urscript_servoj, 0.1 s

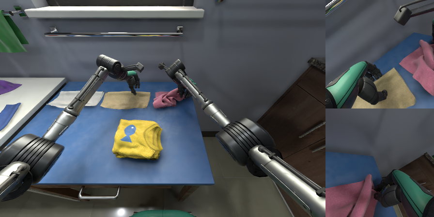R joints 70 0 -38 53 -4 -92 73, 706 -117 776, 0 0 -100, 68 -73 0, 0, tips 16 34 125, 22 49 125, 7 51 126, -12 47 122, -28 49 109. L joints 62 23 -35 81 34 -74 25, 691 141 824, 3 -11 -99, -99 10 -4, 40, tips 15 -19 124, 21 -74 125, 4 -74 125, -13 -75 122, -28 -77 109. Torso joints 163. Base. Head 0 33. Camera 190 0 1203, 69 0 -73, 0 -100 0
servoj([1.2293, -0.0031, -0.6673, 0.9196, -0.0719, -1.5976, 1.2702]) # right
rq_move(254) # right
set_thumb([0.016, 0.034, 0.125]) # right
set_index([0.022, 0.049, 0.125]) # right
set_middle([0.007, 0.051, 0.126]) # right
set_ring([-0.012, 0.047, 0.122]) # right
set_little([-0.028, 0.049, 0.109]) # right
servoj([1.0900, 0.4071, -0.6026, 1.4102, 0.5852, -1.2855, 0.4278]) # left
rq_move(149) # left
set_thumb([0.015, -0.019, 0.124]) # left
set_index([0.021, -0.074, 0.125]) # left
set_middle([0.004, -0.074, 0.125]) # left
set_ring([-0.013, -0.075, 0.122]) # left
set_little([-0.028, -0.077, 0.109]) # left
set_torso([0.163])
set_base([0.000, 0.000, 0.0000])
set_head([-0.0013, 0.5770])

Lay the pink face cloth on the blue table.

servoj([1.2169, 0.0331, -0.6574, 0.9836, -0.0460, -1.5945, 1.2056]) # right
rq_move(255) # right
set_thumb([0.020, 0.074, 0.104]) # right
set_index([0.018, 0.027, 0.114]) # right
set_middle([0.005, 0.039, 0.120]) # right
servoj([1.1101, 0.3646, -0.6313, 1.3776, 0.5424, -1.2874, 0.4551]) # left
rq_move(150) # left
set_thumb([0.015, -0.020, 0.124]) # left
set_ring([-0.013, -0.074, 0.122]) # left
set_base([0.000, 0.000, -0.0001])
